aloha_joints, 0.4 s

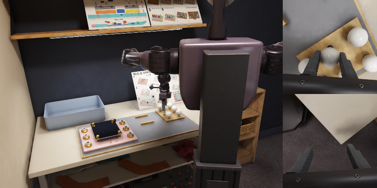R joints 101 46 -117 105 -70 3 65, 463 -218 921, 0 0 -100, 99 -14 0, 69. L joints 85 40 -106 84 -70 -2 35, 518 228 857, 0 0 -100, 99 -16 0, 38. Torso joints 766. Base. Camera -868 169 1459, 93 14 -34, 14 -99 -4
[1.483, 0.705, -1.853, 1.473, -1.222, -0.040, 0.606, 0.34, 1.770, 0.806, -2.034, 1.829, -1.226, 0.053, 1.142, 0.63, 0.766, 0.000, 0.000, 0.000]

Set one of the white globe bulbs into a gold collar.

[1.674, 0.946, -1.941, 1.760, -1.275, 0.006, 1.041, 0.32, 1.770, 0.800, -2.049, 1.826, -1.211, 0.050, 1.145, 0.63, 0.770, 0.000, 0.000, -0.001]
